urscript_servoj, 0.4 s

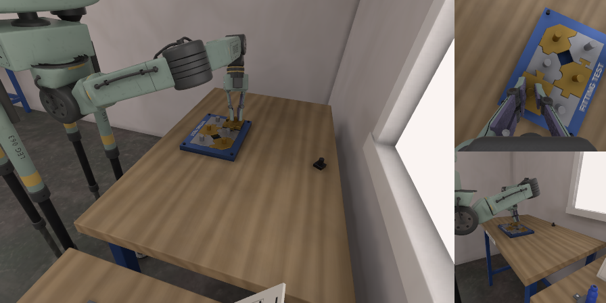R joints -12 110 -93 95 -78 105 -23, 541 388 62, 23 -29 -93, -79 -61 0, 15. Torso joints 617. Base. Camera 892 -337 461, -38 73 -57, 87 49 5
servoj([-0.2082, 1.9252, -1.6274, 1.6590, -1.3679, 1.8387, -0.3988])
rq_move(222)
set_torso([0.617])
set_base([0.000, 0.000, 0.0000])

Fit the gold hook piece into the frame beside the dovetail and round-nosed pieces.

servoj([-0.2125, 1.9172, -1.6348, 1.6568, -1.3695, 1.8377, -0.3989])
rq_move(255)
